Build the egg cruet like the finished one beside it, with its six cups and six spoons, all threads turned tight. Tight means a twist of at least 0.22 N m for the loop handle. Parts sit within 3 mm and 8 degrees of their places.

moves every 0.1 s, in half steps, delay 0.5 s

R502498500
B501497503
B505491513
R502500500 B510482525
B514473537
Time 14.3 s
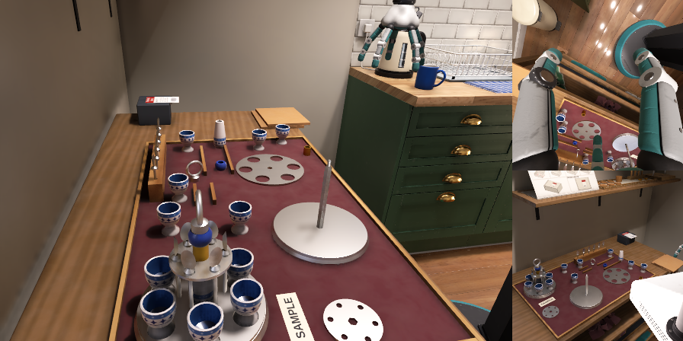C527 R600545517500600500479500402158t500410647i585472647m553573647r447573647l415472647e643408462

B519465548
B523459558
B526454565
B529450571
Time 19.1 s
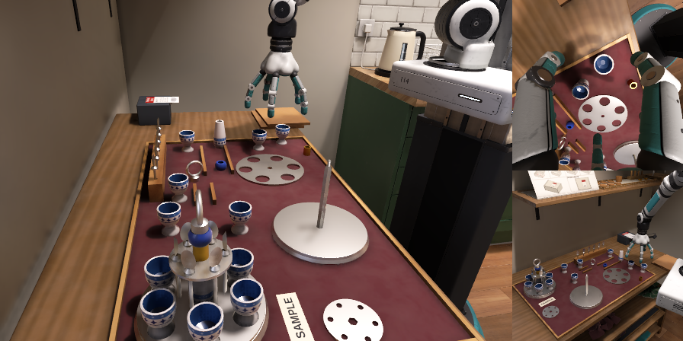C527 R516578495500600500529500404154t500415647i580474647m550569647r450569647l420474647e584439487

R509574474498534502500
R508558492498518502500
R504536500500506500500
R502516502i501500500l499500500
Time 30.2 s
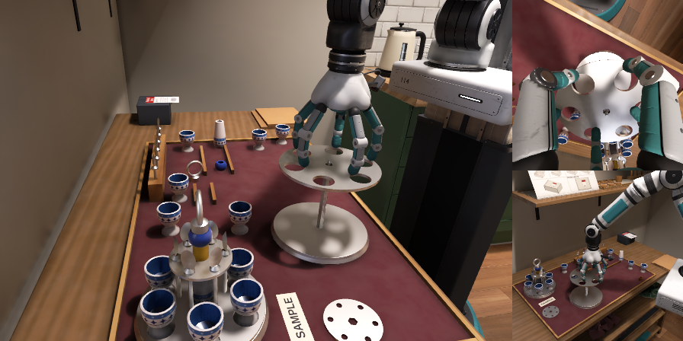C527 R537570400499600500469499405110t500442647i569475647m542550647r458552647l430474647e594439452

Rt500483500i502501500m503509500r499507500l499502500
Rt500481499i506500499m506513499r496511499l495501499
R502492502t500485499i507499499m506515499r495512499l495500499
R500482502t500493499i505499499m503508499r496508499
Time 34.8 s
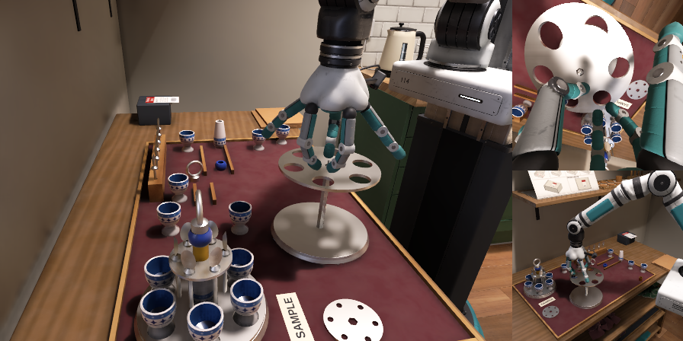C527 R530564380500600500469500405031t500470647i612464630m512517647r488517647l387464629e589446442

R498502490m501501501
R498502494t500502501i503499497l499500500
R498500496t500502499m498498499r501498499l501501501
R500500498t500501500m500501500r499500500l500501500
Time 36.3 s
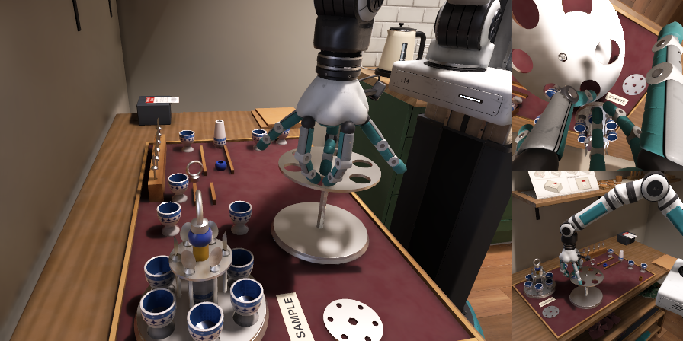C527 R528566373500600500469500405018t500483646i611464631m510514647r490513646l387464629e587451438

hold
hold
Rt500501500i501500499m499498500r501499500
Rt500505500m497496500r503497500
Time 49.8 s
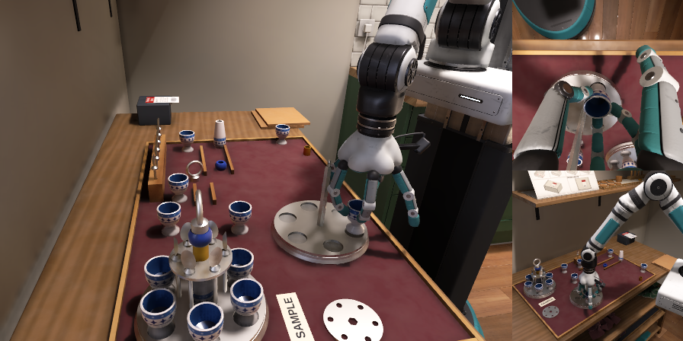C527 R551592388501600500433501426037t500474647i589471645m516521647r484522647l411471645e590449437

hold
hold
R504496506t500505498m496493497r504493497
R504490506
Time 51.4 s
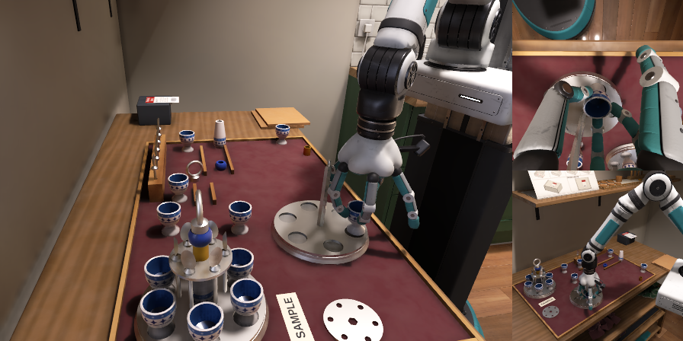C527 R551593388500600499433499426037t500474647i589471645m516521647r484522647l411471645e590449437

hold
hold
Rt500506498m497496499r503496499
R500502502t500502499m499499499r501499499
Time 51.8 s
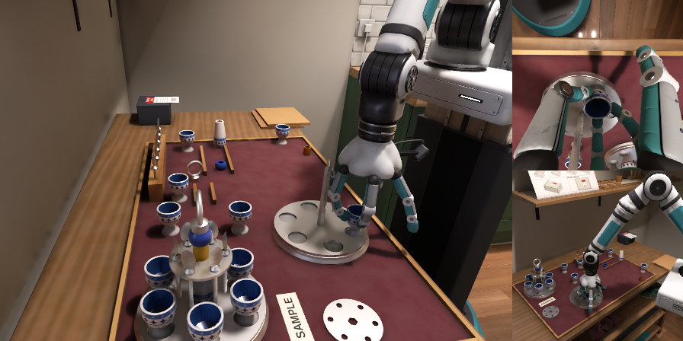C527 R551595388498600496433496426037t500474647i589471645m516521647r484522646l411471645e590449437

Rt500499500m500501500r500501500
hold
Rt500499500m501501500r499501500
R502494502t500501500m500499500r499500500
R502474502t500498500m501501500r499501500
R496452500t500494500i504499498m503504500r497504500l496499498
R474430485500500502500t500493499i513496492m503505500r496505500l487496493
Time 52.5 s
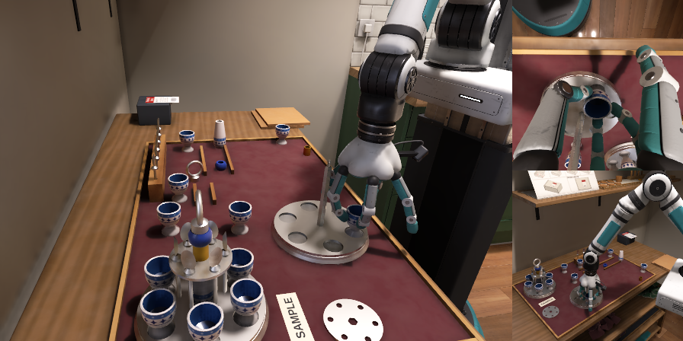C527 R551595388498600496433496426039t500473647i589471645m516522647r484523646l411471645e590450437

R447418467500498502500i515495491r497504500l484495490
R419430456500496502500t500498500i515495490r499502500l485495490
R397450454i512496491l488496491
R385464465500498504500i508497493
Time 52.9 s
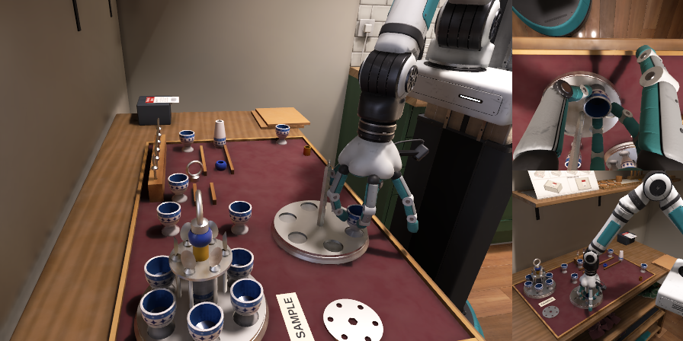C527 R551592388498600496433496426042t500471647i589471645m517523647r482524647l411471645e592447439

R378474483500496504500m500501500l496499496
R376480503500496504500i503499498
R376486519500496504500l498499498
R377492533500496506500l498499498
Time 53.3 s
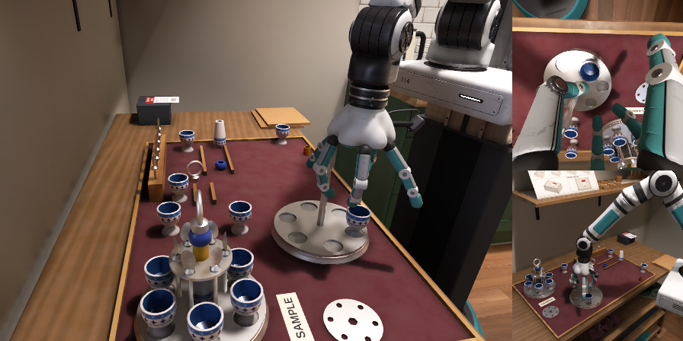C527 R537577380497600496435495424053t500465647i606466635m520527647r479528647l394465635e589448440

R379496541l496499496
R381500545500498504500i501500499l498500498
R383508545500496504500
R387524539500496506500
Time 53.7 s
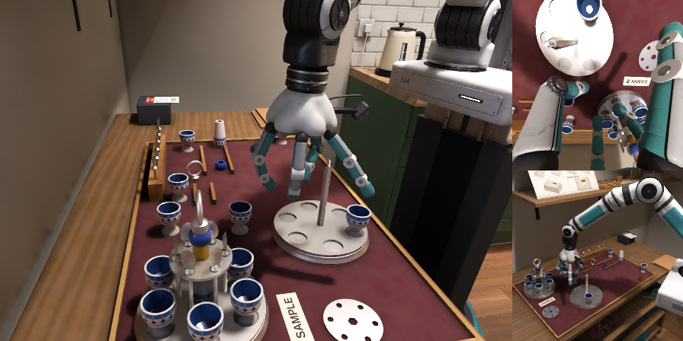C527 R510572377495600497437494423053t500465647i613463629m520528647r480528647l391465632e576458438

R397540532i502499498
R429562520500498504500
R462576511
R486564504i501500499
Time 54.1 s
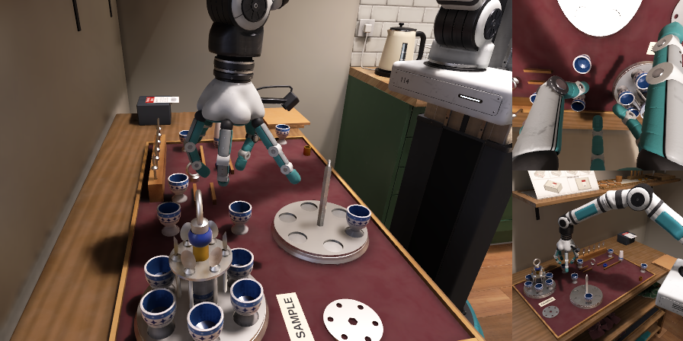C527 R483572385493600497439493421053t500465647i611464631m520528647r480528647l387464629e563471441

R496544502
R502520502
R502506502
hold
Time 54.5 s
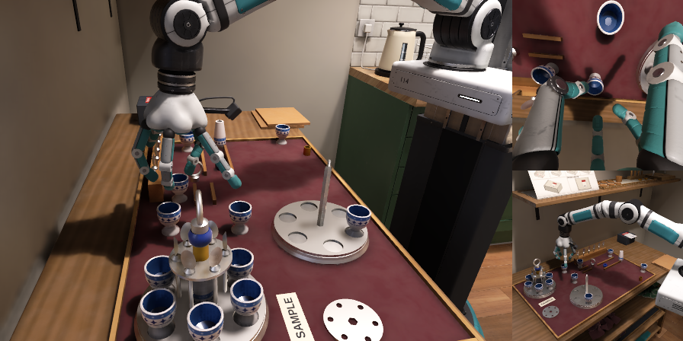C527 R463583391491600497441492420053t500465647i612463629m520528647r480528647l387464629e553491441

hold
R500508502
R500520502
R500526504
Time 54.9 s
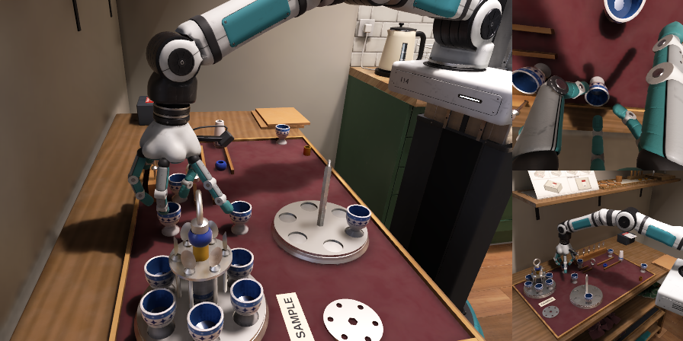C527 R462591391490599497441492420053t500465647i611464631m520528647r480528647l387464629e552495440

R500524504t500502500m499498500r501499500
R500514504t500506500m497495500r503496500
R502506502
Rt500506500m497495500r503496500
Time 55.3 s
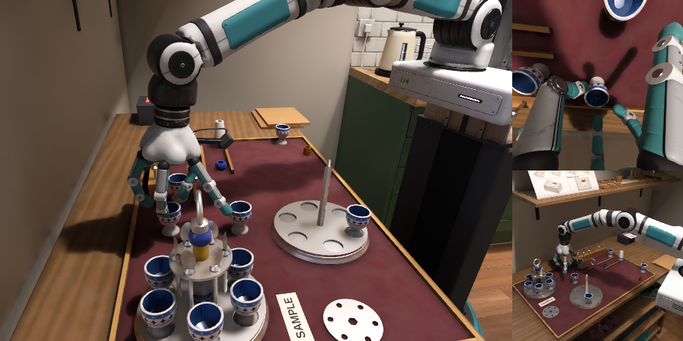C527 R462594391490599497441491420053t500465647i611464631m520528647r480528647l387464629e552497440

Rt500506500m496495500r503496500
Rt500506500m496495500r503496500
Rt500501500m499499500r503496500
Rt500504498i501500499m498496498r502497499l501500501
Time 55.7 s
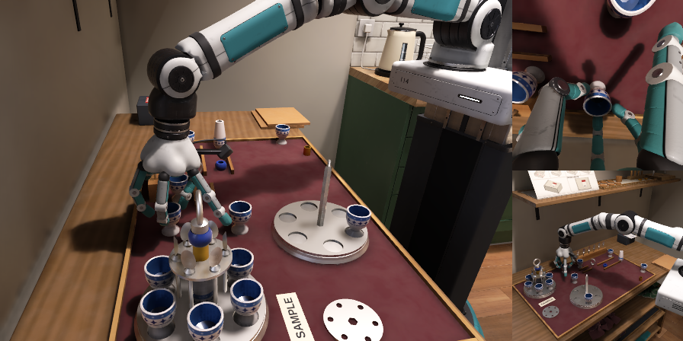C527 R462598391490599497441492420045t500470647i611464631m518524647r482525647l387464629e551500440

Rt500508496i498500501m496494496r503495497l505501505
R502496504t500506497i495501504m496495497r502497498l506502505
R506476502i496501504r502497498l506502505
R516456498i498501502m497496498l506502505
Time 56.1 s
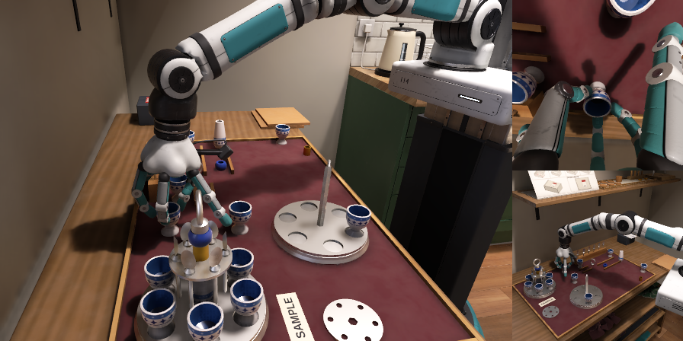C527 R462598391490599497441491420039t500473648i611464631m516522648r484523647l387464629e551500440

R544442491r503497498l506502505
R572440486t500506497i499501501m497495498l506502504
R596444480500506500500t500507497i498501501r503496498
R612456481500514498500i498501502m496494497l503501502
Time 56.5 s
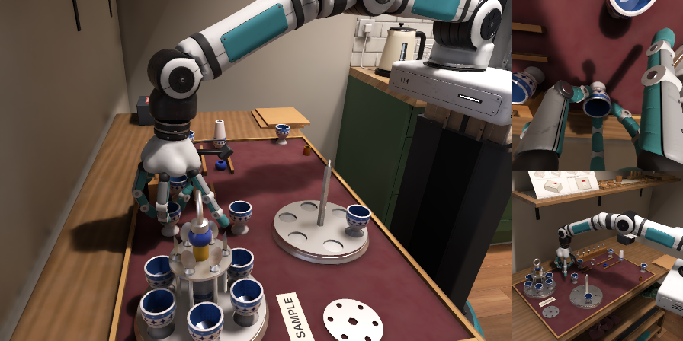C527 R462596391490599497441491420038t500473647i605466636m515521647r483522647l393465634e552498440

R620464485500528498500t500507497i497501502r504495498l506502504
R624470491500540498500i495501503l507502504
R626476495500550496500l505501503
R628480497500554496500i495501503l503501502
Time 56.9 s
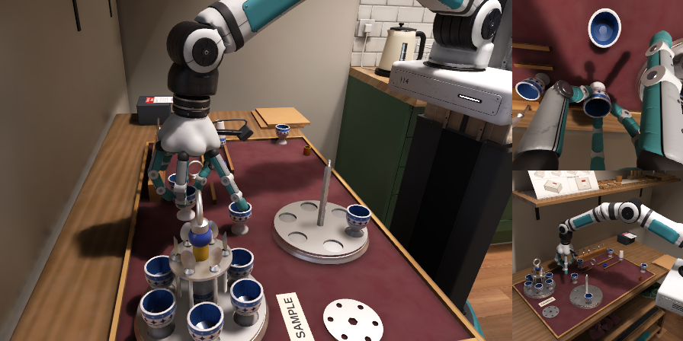C527 R476584387490599497439491421038t500474647i603467637m516521647r484522646l400468639e560477439

R626482493500554498500i495502503l503501501
R624484485500554498500
R611500477500546498500
R591522470500534498500i497501501l502501501
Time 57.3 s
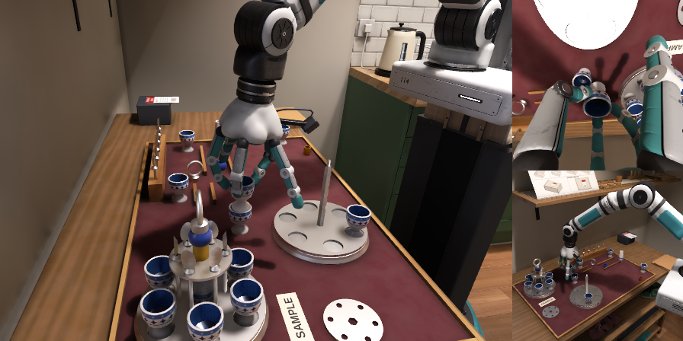C527 R503578385490599499419491441037t500474647i599468640m515521647r484522646l406469643e575458440

R561544475500520498500
R530560487500508498500i497501501
R512556496i497501501
R504538500500500500500
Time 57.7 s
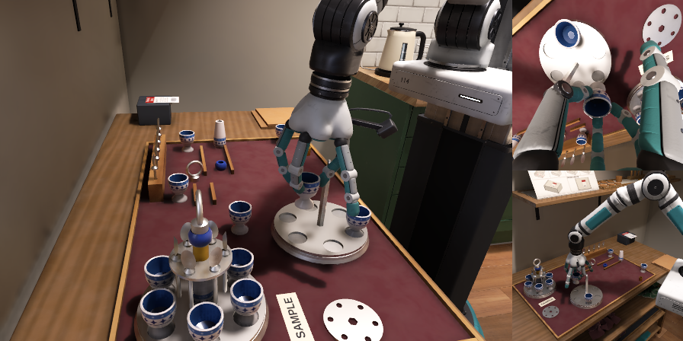C527 R530576381490600503403491476037t500474647i594469643m515521647r484522646l409470644e589449439

R502522502
R500514502
R500508502
R500502504
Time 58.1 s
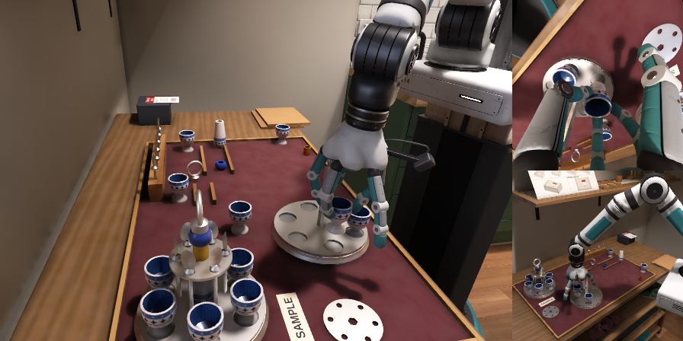C527 R538586378492600504401492485037t500474647i591471644m515521647r484522646l411471645e589452434

hold
hold
R500500502
R500506502
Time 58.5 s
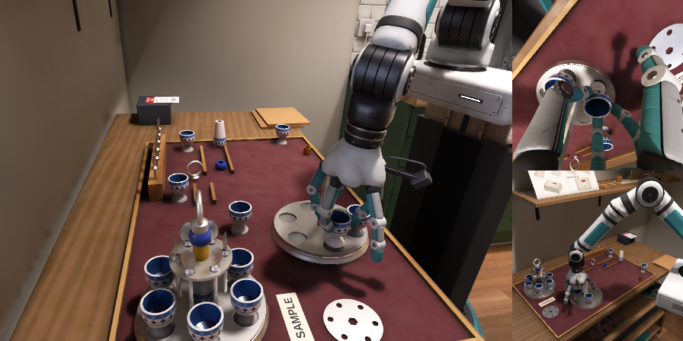C527 R538591377492600504401492485037t500474647i589471645m515521647r484522646l411471645e587456431

R500512502
R500514502
R500510502
hold
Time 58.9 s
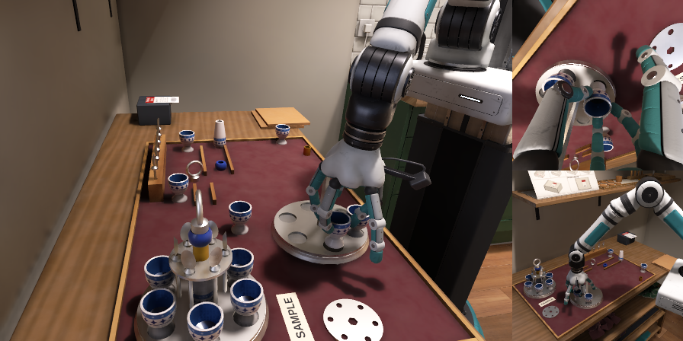C527 R538592378492600504401492485037t500474647i589471645m515521647r484522646l411471645e587456431

hold
Rt500504499m499497499r502498499
R500502502t500499500m500499500r500499500
Rm500501500r500501500
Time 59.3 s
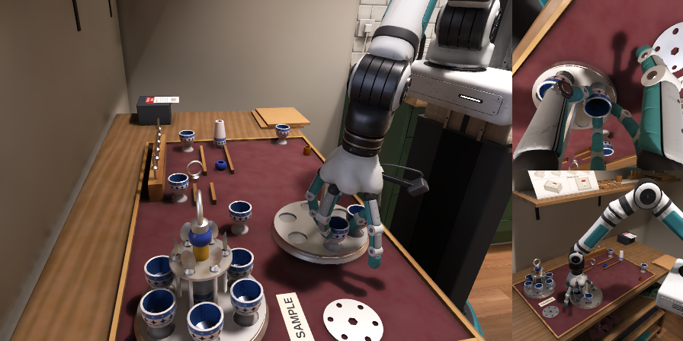C527 R538594377492600504401492485037t500474647i589471645m515521647r484522646l411471645e586457430

Rm500501500r499501500
R502500504t500500499m501501500r499501500
R502494504t500501500i502499499m501500500r500500499l498499499
R502478504t500497500m502503500r498502500
R500462510t500493500i509497496m504506500r496505500l491497495
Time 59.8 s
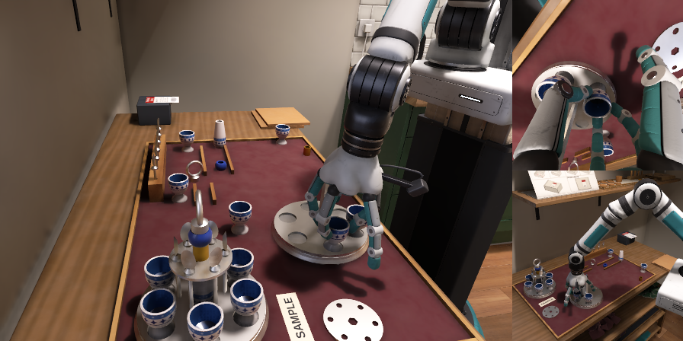C527 R538595377492600504401492485039t500472647i589471645m516521647r483522647l411471645e586458430

R491452542i515495491l487496492
R482450576i515495490m502503500r498503500l487496492
R478458601t500499500i512496491r500501500l488496491
R477468617500496498500i509497493l490497492
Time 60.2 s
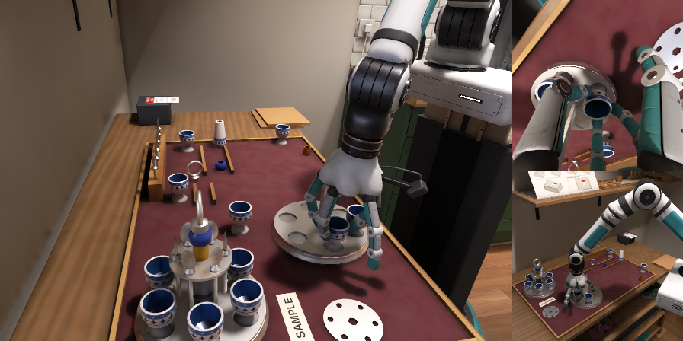C527 R538594378492600504401492485041t500472647i590471644m517523647r483523646l410471645e587456431

R479476624500494498500i506498495l492497494
R483480624500492498500
R487484624500492498500
R491484626502490498500i501500499l499500499
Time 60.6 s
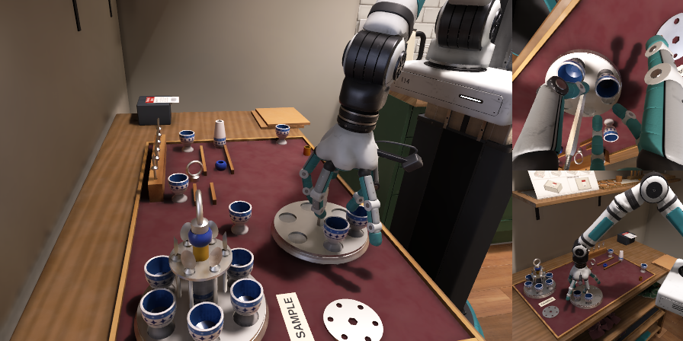C527 R535585389491600504401492485053t500465647i605466636m520528647r479528646l397467637e588448441

R493486628502490498500
R497486628500490496500
R499488626500490496500
R499488626500488498500
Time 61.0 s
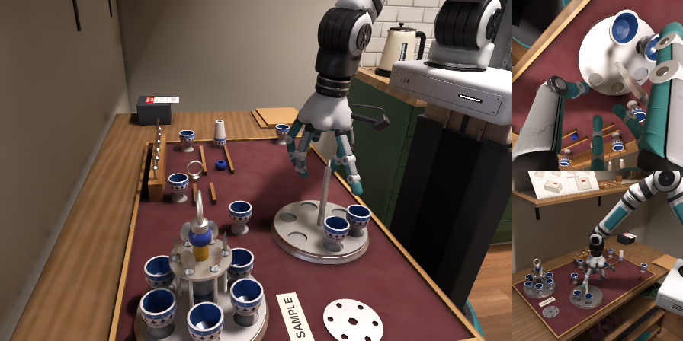C527 R531580415493600502402493480053t500465647i612464630m520528647r480528646l388463630e589440456

R497486626500488498500
R497486628502490498500
R495486628502490496500
R493486626500488496500
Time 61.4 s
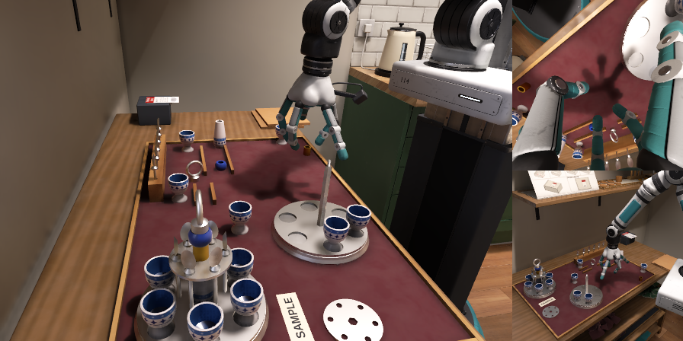C527 R529577439495600502404495474053t500465647i612464629m520528647r480528646l387463629e592436466

R489490626500490498500
R487496624502490498500
R485516618502490498500
R486538604502492498500
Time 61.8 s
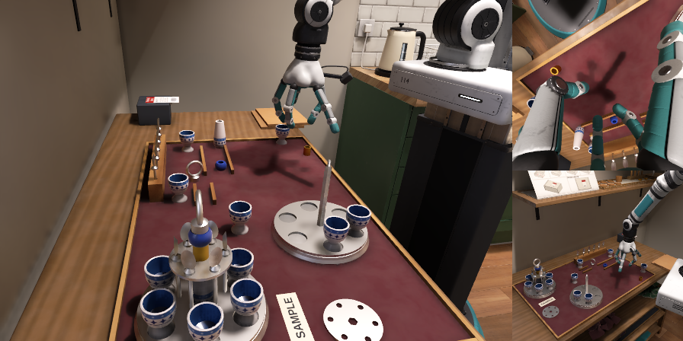C527 R528574470497600501407497464053t500465647i613464629m520528647r480528646l387463629e595433480

R488562572502494498500
R493576540500496498500
R498566516
R498544504
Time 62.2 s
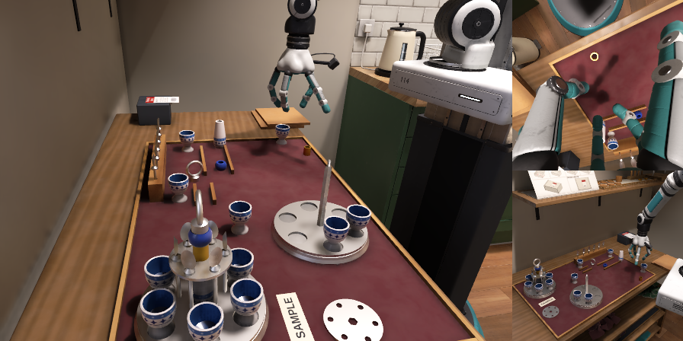C527 R526573497499600500410499457053t500465647i613464629m520528647r480528646l387463629e592435489

R502520500502500502500
hold
hold
hold
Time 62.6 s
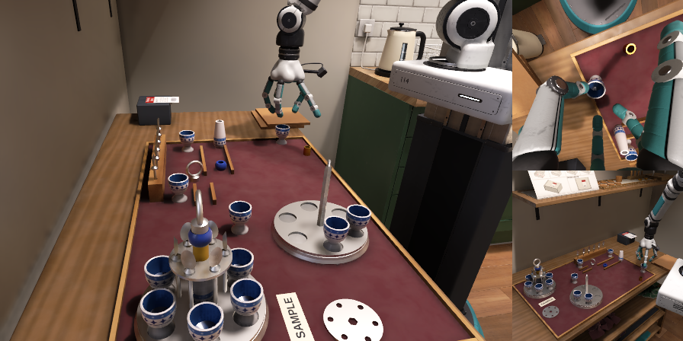C527 R524587511501600499412500453053t500465647i613464629m520528647r480528646l387463629e579442496

hold
hold
R502500500
R502500498
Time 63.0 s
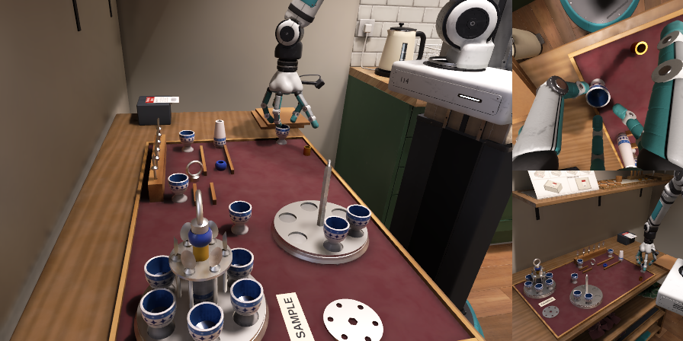C527 R524591511500600500412500453053t500465647i613464629m520528647r480528646l387463629e578443496

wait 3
R502510500
R502522500
R500526500
R500524500500498500500t500502500m498498500r501499500
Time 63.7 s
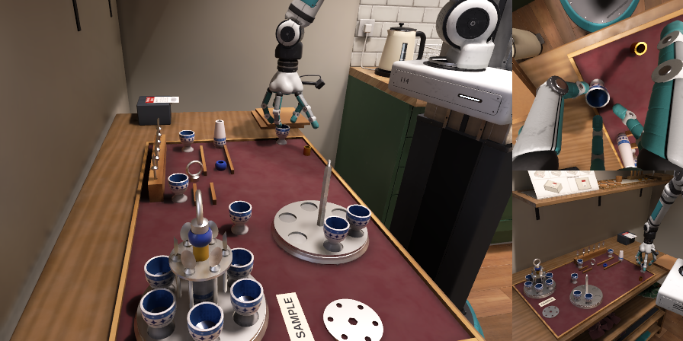C527 R524591511500600500412500453053t500465647i613464629m520528647r480528646l387463629e578443496

R502516500t500505500m497495500r503496500
Rt500505500m497495500
R502500500t500505500m496495500r503496500
Rt500505500m496495499r503496500
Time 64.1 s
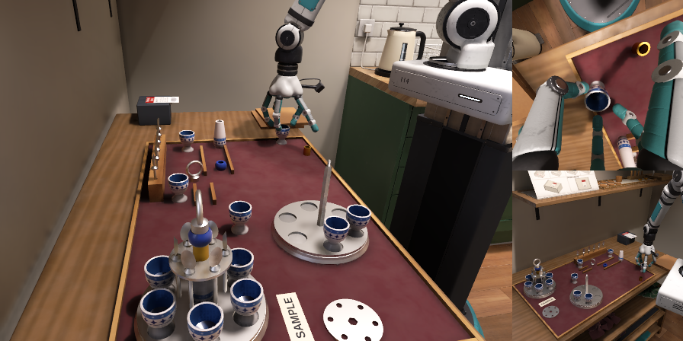C527 R523595511500600500412500453053t500465647i613464629m520528647r480528646l387463629e575446497

Rt500505500m496495499r503496500
Rt500501499m499498499r500499499
Rt500505498i498500502m497496498r502497498l502501502
Rt500507496i494502505m496494497r504495497l506502505
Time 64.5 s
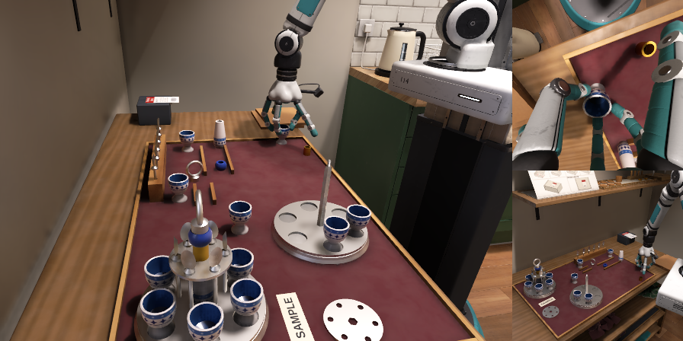C527 R523598511500600500412500452043t500471647i613464629m517523647r482524647l387463629e573447497

R502494500
R504476496t500507497i494502505m496494497l506502505
R508456486i494502505l506502505
R521448456i494502505l506502505
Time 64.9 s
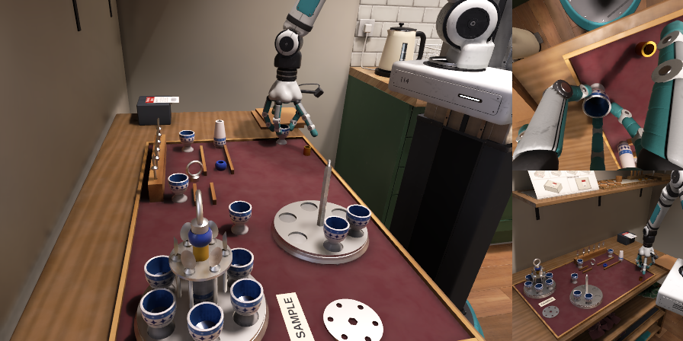C527 R523598511500600500412500452040t500471647i612464629m516522647r483523646l387464629e573447497

R534450423i494502504l506502504
R542464397i494502504l506502504
R549480383i494502504l507502504
R549486379i494502504r503495498l507502504
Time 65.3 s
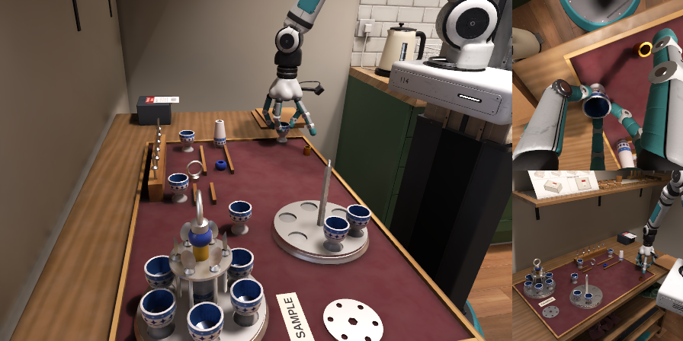C527 R524593509500600500412500452039t500472646i605466636m516521647r484523646l395466635e577444496

R549488379l507502504
R549486381i498501501l506502503
R547482381498500498500
R545478379
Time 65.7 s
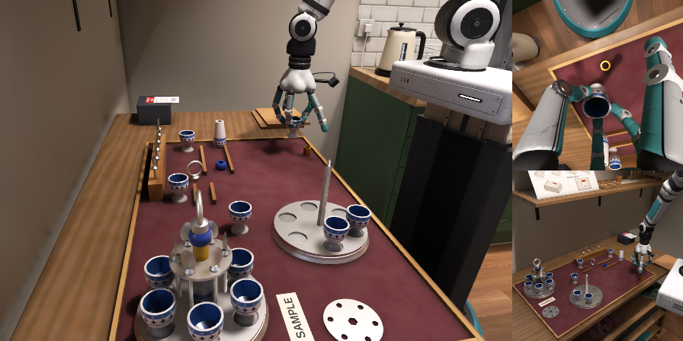C527 R531586492500600500412500452039t500472646i598468640m516521647r484523646l401468640e585438488

R541476377i499500500
R535476377
R527476375i498501501
R515478374i497501501
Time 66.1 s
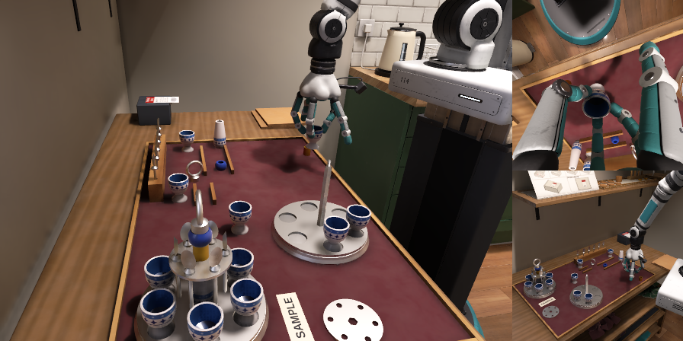C527 R543582462500600501412500453039t500472646i593470644m515521647r483523646l410471644e596433475

R503484374
R487502382
R474524397
R474548431
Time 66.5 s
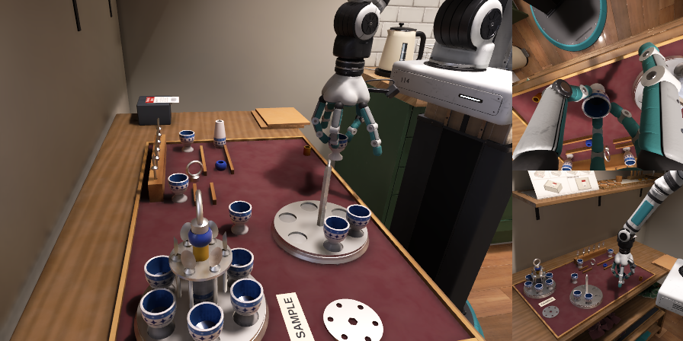C527 R551577435500600501412500453039t500472646i592470644m515521647r483523646l410471645e602432466

R481562466
R490552488
R498534498
R502522502
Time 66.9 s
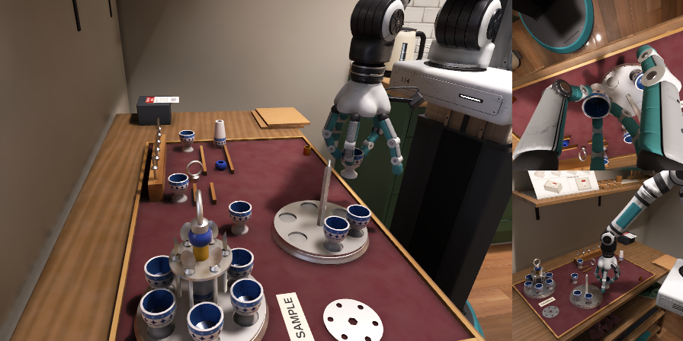C527 R550578409500600501412501453039t500472646i589471645m515521647r483523646l410471645e597437454

R502516504
R500508504
hold
R500498502
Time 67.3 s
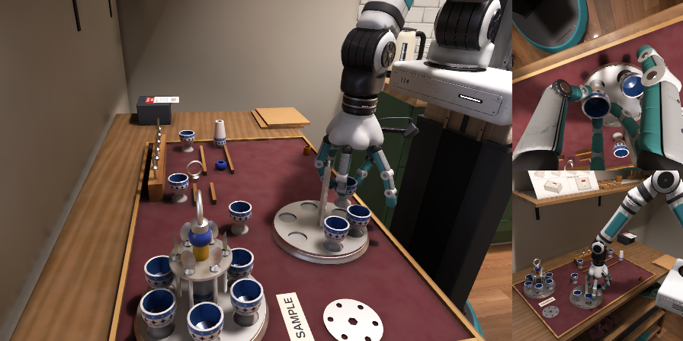C527 R547589404501600500412501453039t500472646i589471645m515521647r483523646l410471645e590444446

hold
hold
hold
hold
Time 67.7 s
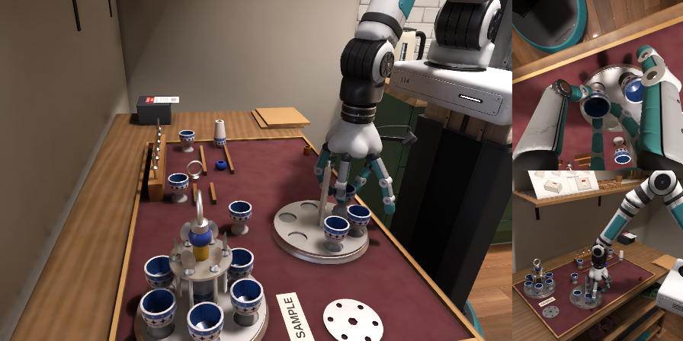C527 R547592404501600500412500452039t500472646i589471645m515521647r483523646l410471645e589445445

R500498504
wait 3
R500502504
R500506504
R500512502
R500514502
R500508502
hold
Rm495496498
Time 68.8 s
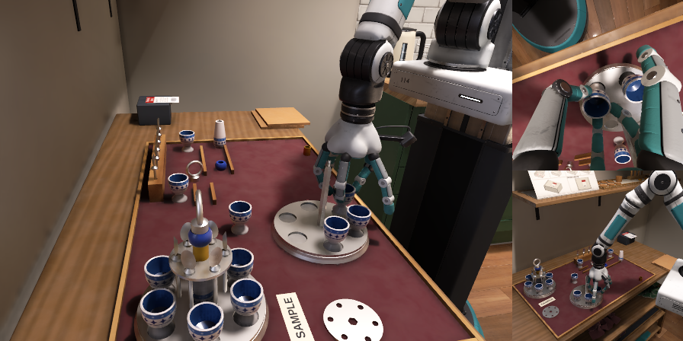C527 R547592404501600500412500452039t500472646i589471645m515521647r483523646l410471645e588446445

hold
hold
R502498506
R502494506
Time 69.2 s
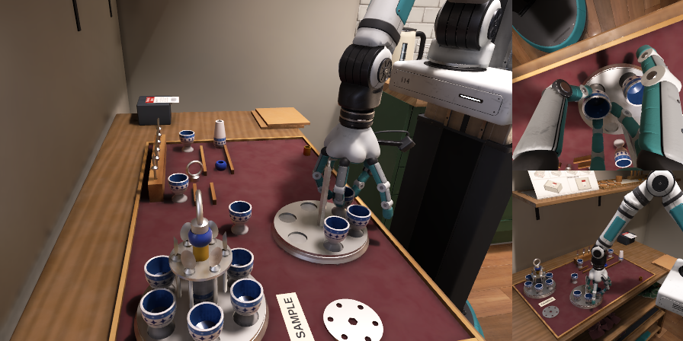C527 R547594404501600500412500452038t500472646i589471645m516521647r484522646l410471645e587447444

R502494506500500498500
Rt500505499i501499499m496496498r502497499l499500500
Ri504499498m497496498l497499498
Rt500505498i505498498l496498498
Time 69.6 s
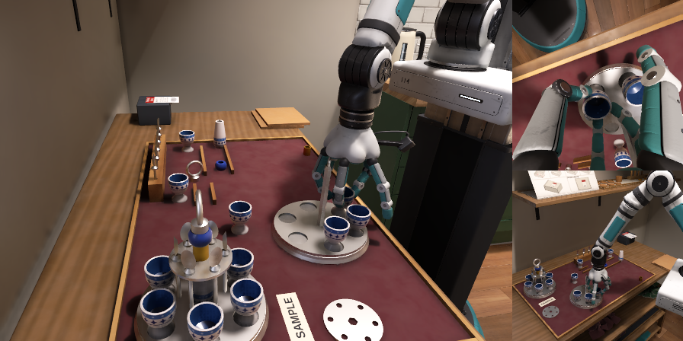C527 R547594404501600500412500452038t500472646i589471645m516521647r484523646l410471645e587447444

Ri505498498r503497498l496498498
hold
Rl498500499
R502496500494500500500
